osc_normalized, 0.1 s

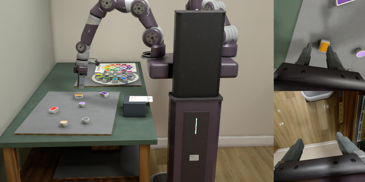R 412 -35 77, 0 0 -100, 0 100 0, 94. L 117 586 73, -2 12 -99, -97 -26 -1, 43. Base. Camera -1643 347 637, 95 -4 -32, -4 -100 0

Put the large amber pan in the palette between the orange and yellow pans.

[-0.002, 0.001, 0.001, 0.000, 0.000, 0.000, -1.00, -0.023, 0.012, -0.035, 0.000, 0.000, 0.000, 0.09, 0.000, 0.000, 0.000]
